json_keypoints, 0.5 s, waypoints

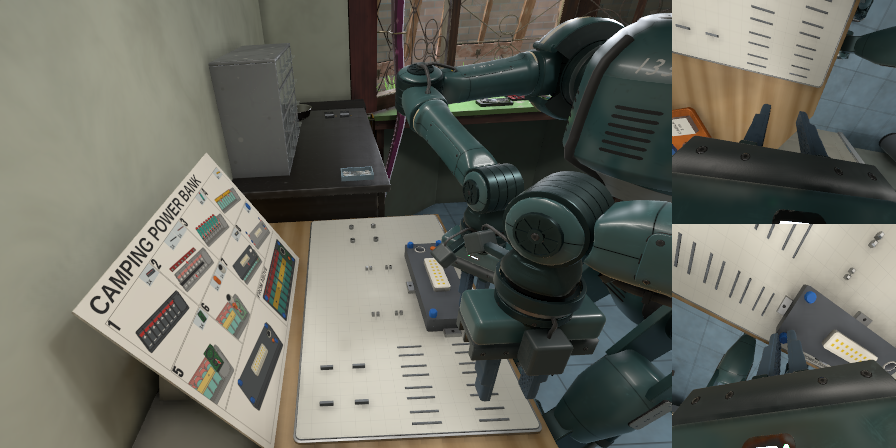R 317 94 62, 0 0 -100, 70 -72 0, 11. L 360 298 138, 0 -1 -100, -100 1 0, 37. Base. Camera 530 539 499, 0 -86 -52, -100 3 -5
{"right": {"points": [316.8, 94.1, 181.8, 306.5, 105.0, 61.8, 328.0, 82.8, 61.9]}, "left": {"points": [360.2, 298.4, 257.6, 331.7, 298.0, 137.7, 388.6, 297.4, 137.6]}, "base": [0.0, 0.0, 0.000]}

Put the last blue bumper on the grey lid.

{"right": {"points": [316.9, 94.2, 169.8, 310.4, 101.2, 49.7, 324.4, 86.8, 49.8]}, "left": {"points": [360.2, 298.3, 257.6, 331.7, 297.9, 137.6, 388.7, 297.4, 137.6]}}
